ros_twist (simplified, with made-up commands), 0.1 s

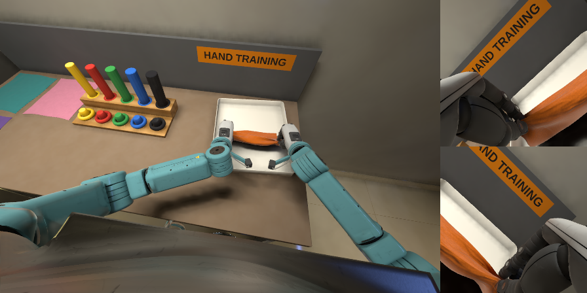R 523 -163 883, 45 4 -89, 89 7 45, 2, tips 13 32 124, 21 45 124, 4 53 124. L 508 42 882, 45 4 -89, -89 -6 -45, 0, tips 19 -46 123, 21 -59 126, 5 -46 123. Base. Head 9 57. Camera 116 10 1413, 53 8 -84, 15 -99 0

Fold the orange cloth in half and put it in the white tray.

right_twist: {linear: {x: -0.042, y: 0.005, z: -0.039}, angular: {x: 0.04, y: -0.16, z: 0.00}}
right_gripper: {position: 0.000}
right_thumb: {thumb_x: 0.000, thumb_y: 0.000, thumb_z: 0.000}
right_index: {index_x: 0.000, index_y: 0.000, index_z: 0.000}
right_middle: {middle_x: 0.000, middle_y: 0.000, middle_z: 0.000}
left_twist: {linear: {x: -0.039, y: -0.003, z: -0.037}, angular: {x: 0.00, y: 0.00, z: 0.00}}
left_gripper: {position: 0.000}
left_thumb: {thumb_x: 0.000, thumb_y: 0.000, thumb_z: 0.000}
left_index: {index_x: 0.000, index_y: 0.000, index_z: 0.000}
left_middle: {middle_x: 0.000, middle_y: 0.000, middle_z: 0.000}
cmd_vel: {linear: {x: 0.000, y: 0.000}, angular: {z: 0.00}}
head: {pan: 0.00, tilt: 0.00}
